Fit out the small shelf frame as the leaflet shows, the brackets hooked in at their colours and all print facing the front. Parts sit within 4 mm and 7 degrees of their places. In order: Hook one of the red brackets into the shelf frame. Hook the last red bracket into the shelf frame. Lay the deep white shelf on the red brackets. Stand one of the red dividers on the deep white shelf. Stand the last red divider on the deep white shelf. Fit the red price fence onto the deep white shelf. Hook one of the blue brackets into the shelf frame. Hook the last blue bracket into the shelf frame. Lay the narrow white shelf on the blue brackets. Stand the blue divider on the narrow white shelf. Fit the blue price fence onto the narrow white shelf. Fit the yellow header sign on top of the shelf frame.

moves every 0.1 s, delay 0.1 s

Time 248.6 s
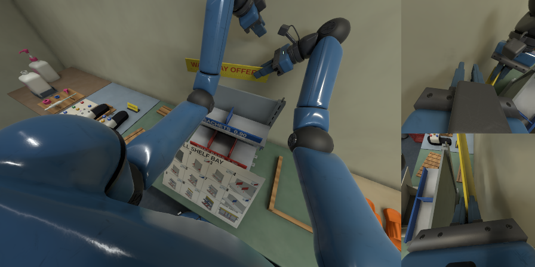C552 R556573386439570537532479592009e575579302 L554538399571556543512550414020e498579346

R500486499e500485500 L500486499e500488501
R500478499e500478500 L499479499e500480500
R500475499e500476500 L499475498e500477500
R500474499e500475500 L499474499e500476500
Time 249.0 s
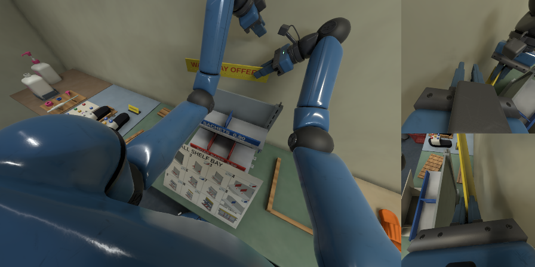C552 R556573386439570537532479592009e575580301 L554538399571556543512550414020e498580346

R500477499e500478500 L500478499e500479500
R500484500e500484500 L500485500e500485500
L500493500
hold
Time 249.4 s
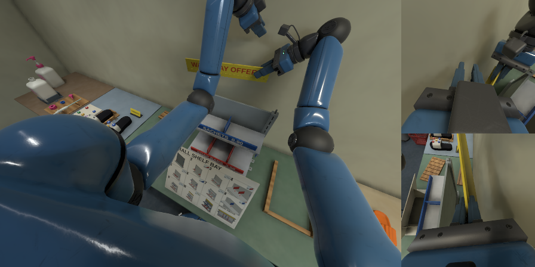C552 R556573386439570537532479592009e575579302 L554539399571556543512550414020e498579346

hold
hold
R499498499
B499499500
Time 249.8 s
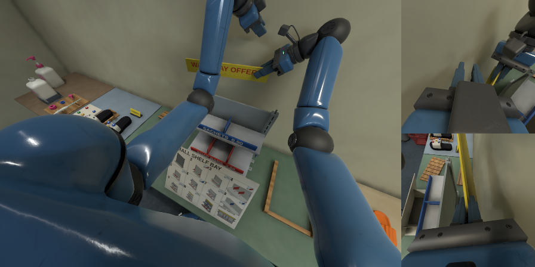C552 R556573386439570537532479592009e575579301 L554538399571556543512550414020e498579346

B492496500
B480489500
B467481500
B458476500
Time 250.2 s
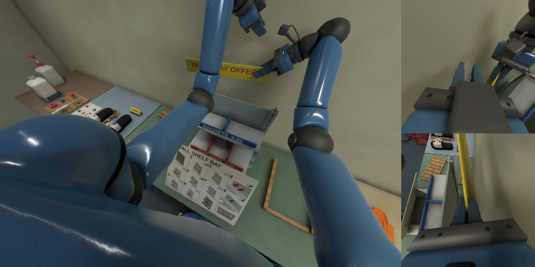C553 R556574385439570536532480593009e575579301 L554539399571556542512549414020e498579345

B456476500
B460478500
B470483500
B485491500
